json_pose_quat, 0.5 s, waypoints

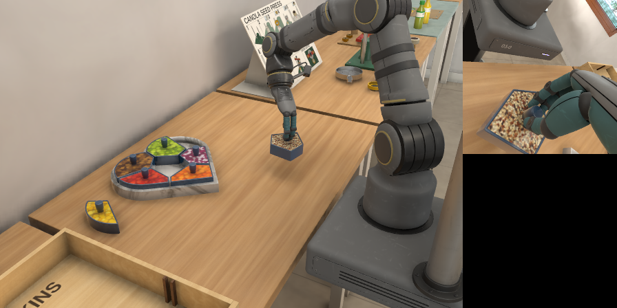R 362 -105 917, 0 0 -100, -59 81 0, 11, tips 13 28 104, 20 51 106, 5 51 105. Base. Camera -76 826 1467, 47 -72 -51, -85 -53 -2
{"arm": {"position": [0.362, -0.105, 0.917], "rotation": [0.000, -0.310, 0.951, -0.001], "gripper": 0.011, "thumb": [0.013, 0.028, 0.104], "index": [0.020, 0.051, 0.106], "middle": [0.005, 0.051, 0.105]}, "base": [0.000, 0.000, 0.000]}

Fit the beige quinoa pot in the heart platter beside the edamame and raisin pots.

{"arm": {"position": [0.447, -0.047, 0.924], "rotation": [-0.001, 0.102, 0.995, 0.003], "gripper": 0.000, "thumb": [0.014, 0.038, 0.101], "index": [0.019, 0.045, 0.104], "middle": [0.005, 0.046, 0.103]}}
